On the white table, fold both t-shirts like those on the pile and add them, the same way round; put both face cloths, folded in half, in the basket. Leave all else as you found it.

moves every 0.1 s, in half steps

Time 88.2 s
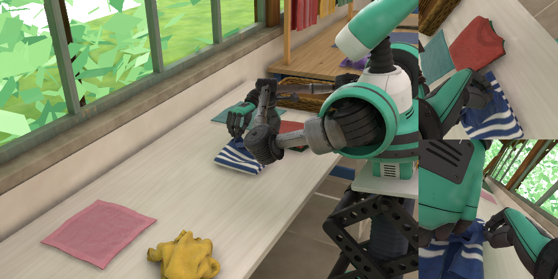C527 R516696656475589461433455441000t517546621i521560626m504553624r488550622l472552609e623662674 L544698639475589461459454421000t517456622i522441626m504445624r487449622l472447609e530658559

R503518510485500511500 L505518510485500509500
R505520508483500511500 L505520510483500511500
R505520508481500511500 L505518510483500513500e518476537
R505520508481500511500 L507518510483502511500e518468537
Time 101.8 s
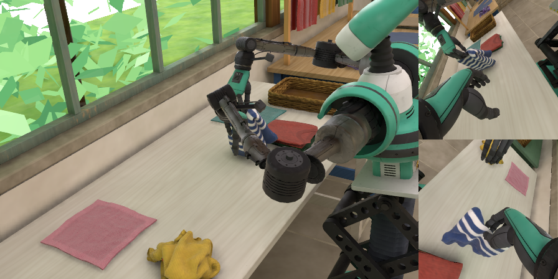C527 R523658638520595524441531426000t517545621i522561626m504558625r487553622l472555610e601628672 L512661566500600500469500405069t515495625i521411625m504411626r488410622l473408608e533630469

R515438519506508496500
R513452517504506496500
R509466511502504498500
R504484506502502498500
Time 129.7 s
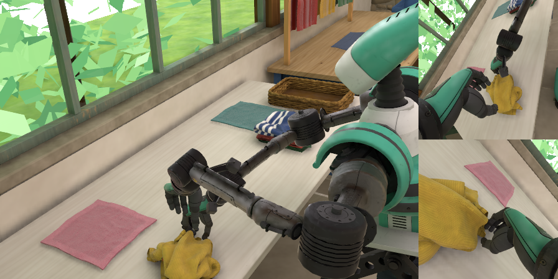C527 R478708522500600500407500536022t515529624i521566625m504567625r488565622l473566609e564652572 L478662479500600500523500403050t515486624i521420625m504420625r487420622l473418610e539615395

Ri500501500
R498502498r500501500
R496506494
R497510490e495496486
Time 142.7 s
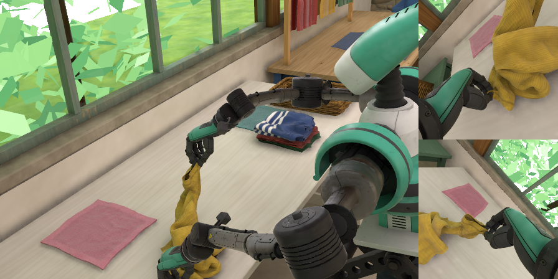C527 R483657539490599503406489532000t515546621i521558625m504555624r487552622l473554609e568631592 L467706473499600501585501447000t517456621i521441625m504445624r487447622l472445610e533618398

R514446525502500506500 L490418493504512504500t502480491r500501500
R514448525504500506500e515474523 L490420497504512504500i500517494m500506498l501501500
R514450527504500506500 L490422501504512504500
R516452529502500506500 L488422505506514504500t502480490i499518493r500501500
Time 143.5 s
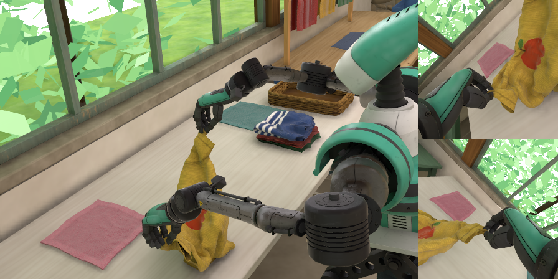C527 R489637551480598507407479531000t515546621i521558625m504555624r487552622l473554609e575624602 L462673475492599508573512432000t517455622i522441626m504446624r487450622l473447610e541610395

R520456533502500506500 L485424517508516506500m500506497
R520456533503500508500 L483422519506514506500
R522456535503500508500e528480526 L483422521508514506500
R522456533503500508500 L485422521508516506500
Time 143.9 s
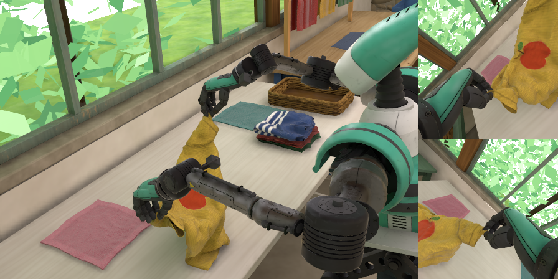C527 R493628558474596509409473530000t515546621i521558625m504555624r487552622l473554609e580621607 L458657479489598514565518426000t516455622i519441626m503446624r487450622l473448610e540613396

R522458533502500506500 L487424519508516506500
R522460535502500506500 L489424519506516506500
R522460537502500506500 L491426519506514506500
R522460537501500508500 L493426522508514506500
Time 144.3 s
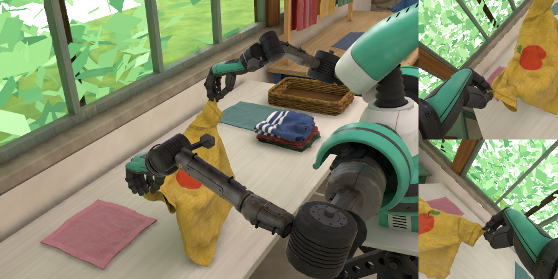C527 R498620565470595510410468530000t515546621i521558625m504555624r487552622l473554609e586619611 L456642483486597520555525420000t516455622i519441626m503446624r487450622l473448610e535617397

R524460538503500508500m501494498 L495426522510514507500
R524462536504500506500 L499426524510514505500
R524462538502500506500 L500428528510512505500
R526462538502500506500m500493497r500499500 L500428530510512505500
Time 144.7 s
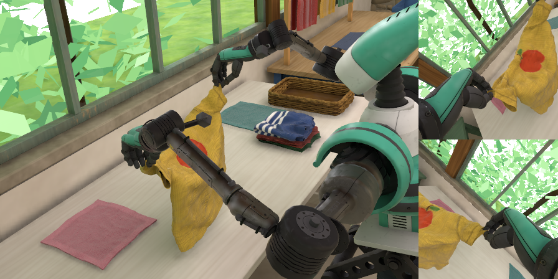C527 R502612573465593512412463529000t515546621i521558625m504555624r487552622l473554609e592618615 L455627489485595528546532417000t516455622i519441626m503446624r487450622l473448610e528622401

R526464540502500506500 L502428534510512505500
R526464540502500506500 L506428536510512505500
R526466540502500506500t503519490 L508428539510512507500
R528466540503500508500e539494518 L509430541510512507500
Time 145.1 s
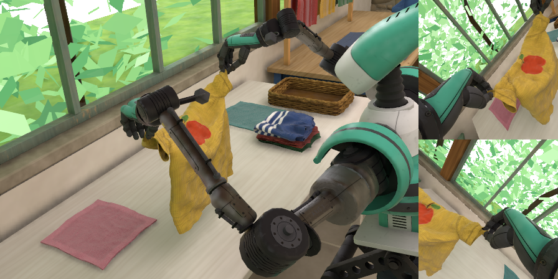C527 R507605581460591513414458529000t515546621i520558625m504555624r487551622l473554609e599617619 L456612496485592536538539416000t516455622i519441626m503446624r487450622l473448610e517627410

R527466542503500508500 L511430543512512505500e455504551
R526468540502500506500 L511436541510512505500e463494546
R522474531502500504500 L508446533508510504500
R515486521 L507466520506506502500t503479489
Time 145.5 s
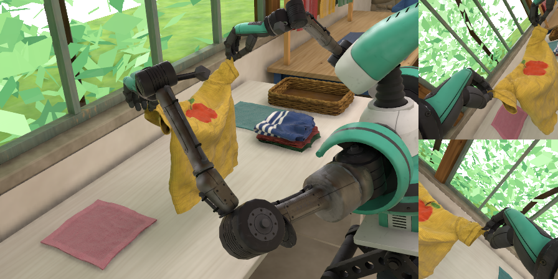C527 R512599588456589514416454528000t515546621i520558625m504555624r487551622l473554609e606616622 L458600504485589542530545416000t516455622i519441626m503446624r487450622l473448610e509627420

R507492508500500502500 L503484510
hold
hold
hold
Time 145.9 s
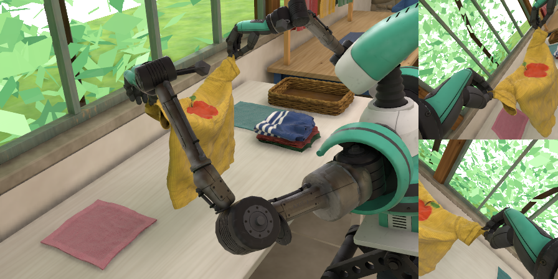C527 R513597590456588514416453528000t515546621i520558625m504555624r487551622l473554609e607617622 L458597506486588545528547416000t516455622i519441626m503446624r487450622l473448610e508627421

hold
hold
hold
hold
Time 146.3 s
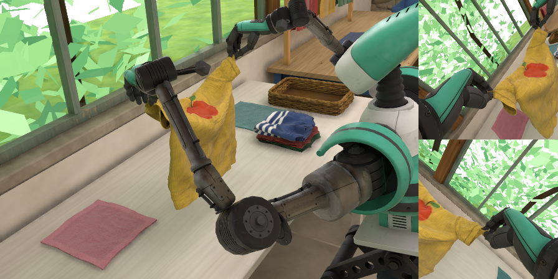C527 R513597590456588514416453528000t515546621i520558625m504555624r487551622l473554609e607617622 L458597506485588545528547416000t516455622i519441626m503446624r487450622l473448610e508627421

hold
hold
hold
hold
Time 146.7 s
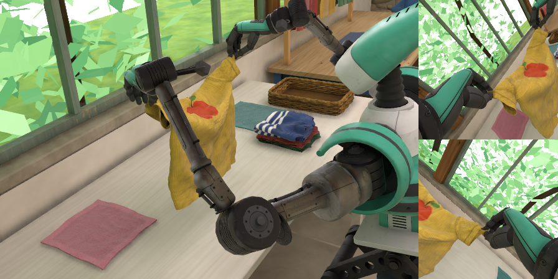C527 R513597590456588514416453528000t515546621i520558625m504555624r487551622l473554609e607617622 L458597506485588545528547416000t516455622i519441626m503446624r487450622l473448610e508627421

hold
hold
hold
B500499500
B503492500
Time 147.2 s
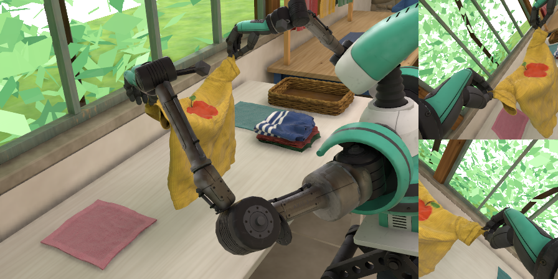C527 R513597590456588515416453528000t515546621i520558625m504555624r487551622l473554609e607617622 L458597506486588545528547416000t516455622i519441626m503446624r487450622l473448610e508627421

B508480500
B514465500
L503498516 B519453500
B522445500
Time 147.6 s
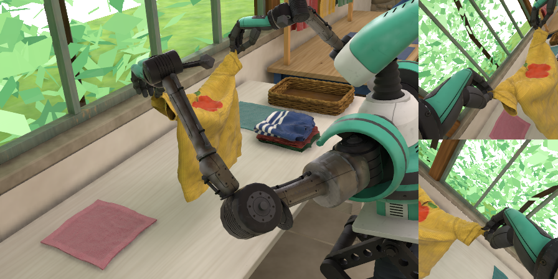C527 R516597605456588515416453528000t515546621i520558625m504555624r487551622l473554609e610616635 L461597521486588545528547417000t516455622i519441626m503446624r487450622l473448610e511627434

L503498510498500502500 B522443500
B520447501
B517456501
B513468500
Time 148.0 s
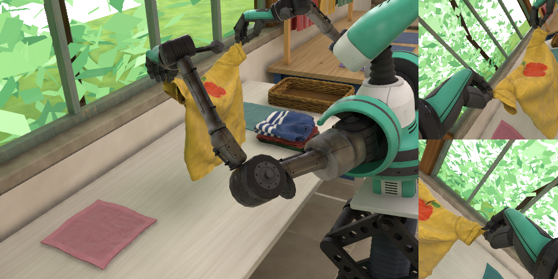C527 R521598628455588514416453528000t515546621i520558625m504555624r487551622l473554609e614617658 L466597545485589544528546416000t516455622i519441626m503446624r487450622l473448610e516627457

B507483500
hold
hold
hold
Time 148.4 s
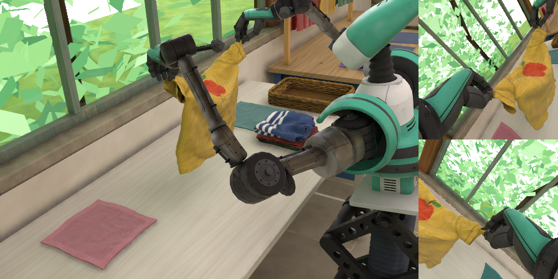C527 R521597629456588514416453528000t515546621i520558625m504555624r487551622l473554609e615617663 L466597545485588544528547416000t516455622i519441626m503446624r487450622l473448610e517627461

hold
hold
hold
hold
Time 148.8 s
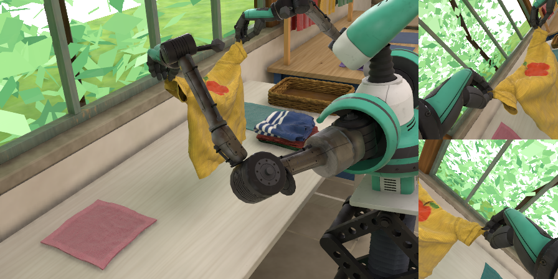C527 R522598630456588514416453528000t515546621i520558625m504555624r487551622l473554609e615617663 L467597547485588544528547416000t516455622i519441626m503446624r487450622l473448610e517627461

hold
hold
hold
hold
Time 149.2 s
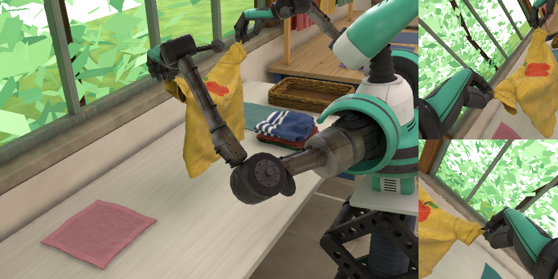C527 R521597629456588514416453528000t515546621i520558625m504555624r487551622l473554609e615617663 L467597546485588544528547416000t516455622i519441626m503446624r487450622l473448610e517627461

hold
hold
hold
hold
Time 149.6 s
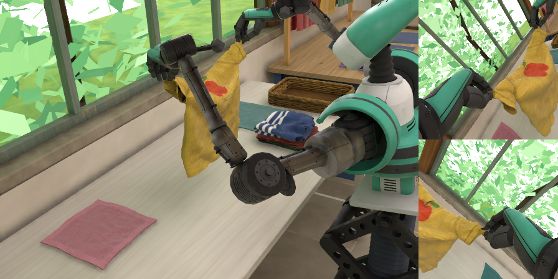C527 R521597630456588514416453528000t515546621i520558625m504555624r487551622l473554609e615617663 L467597546485588544528547416000t516455622i519441626m503446624r487450622l473448610e517627461

hold
hold
hold
hold
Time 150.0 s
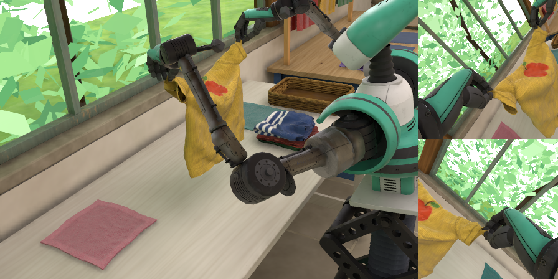C527 R521597630456588514416453528000t515546621i520558625m504555624r487551622l473554609e615617663 L467597546485588544528547416000t516455622i519441626m503446624r487450622l473448610e517627461

hold
hold
hold
hold
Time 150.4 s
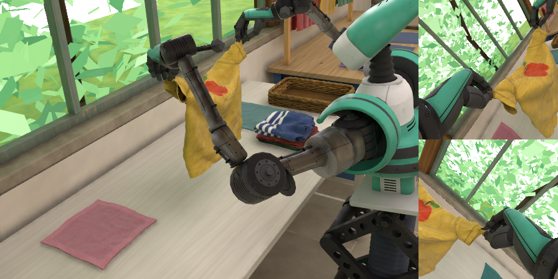C527 R521597630456588514416453528000t515546621i520558625m504555624r487551622l473554609e615617663 L467597546485588544528547416000t516455622i519441626m503446624r487450622l473448610e517627461

hold
hold
hold
hold
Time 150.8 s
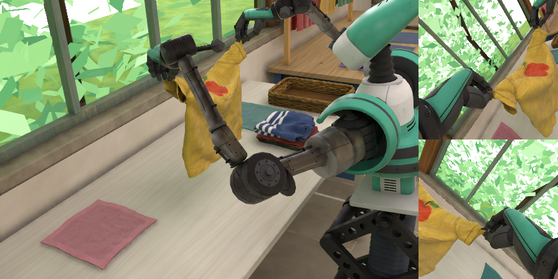C527 R521597630456588514416453528000t515546621i520558625m504555624r487551622l473554609e615617663 L467597546485588544528547416000t516455622i519441626m503446624r487450622l473448610e517627461

hold
hold
hold
hold
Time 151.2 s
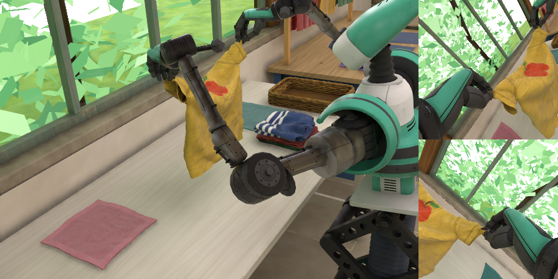C527 R521597630456588514416453528000t515546621i520558625m504555624r487551622l473554609e615617663 L467597546485588544528547416000t516455622i519441626m503446624r487450622l473448610e517627461

hold
hold
hold
hold
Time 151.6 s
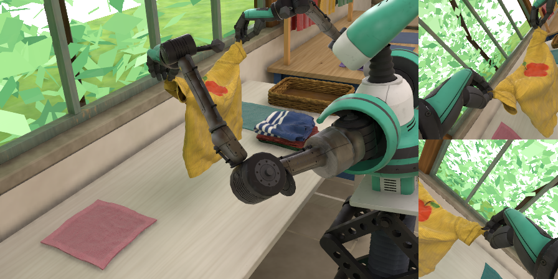C527 R521597630456588514416453528000t515546621i520558625m504555624r487551622l473554609e615617663 L467597546485588544528547416000t516455622i519441626m503446624r487450622l473448610e517627461

hold
R514500499500496498500 L495500516
R528502500500494496500 L488504533
R542504501498490496500 L481506553502500500500
R550506501498486494500 L476506565
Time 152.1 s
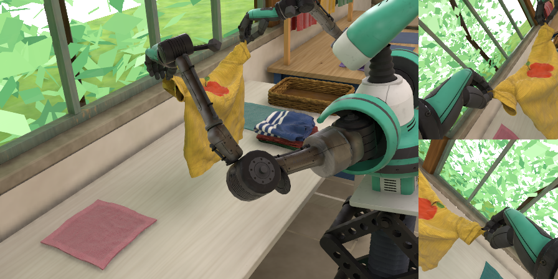C527 R526598629457589513414455525000t515546621i520558625m504555624r487551622l473554609e619617664 L464598552485588545528547416000t516455622i519441626m503446624r487450622l473448610e514627466

R554506499498484494500 L477508573504500502500
R554504499499484492500 L479506573
R554506499499486492500 L484508571
R552506499499486492500 L486506571504500500500
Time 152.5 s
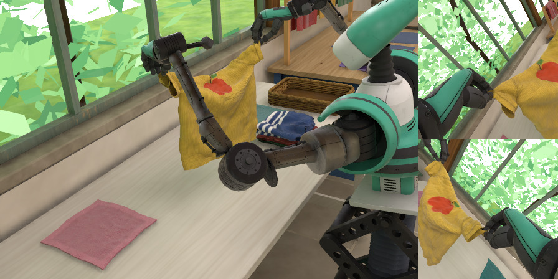C527 R537599629460591507410459516000t515546621i520558625m504555624r487551622l473554609e628620666 L460600567484588546528548417000t516455622i519441626m503446624r487450622l473448610e509627477

R548506499499484492500 L490508569
R546506499499484492500 L494508570504500502500
R544506497499484492500 L498508570
R544506497499486492500 L500508572
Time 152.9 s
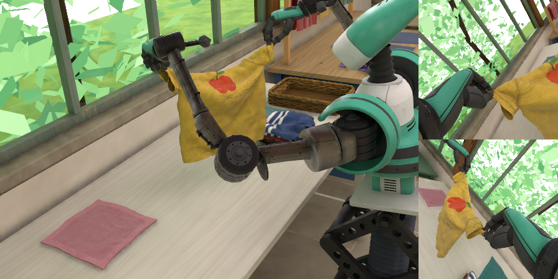C527 R547601628464593502407464506000t515546621i520558625m504555624r487551622l473554609e635622667 L458602581484587547527550418000t516455622i519441626m503446624r487450622l473448610e507628487

R542506499500484492500 L502506572504500500500e493496542
R540506498500484492500 L502508572e493492544
R538506496501484490500 L504506572504500502500
R536506496501484490500e530500500 L507508575
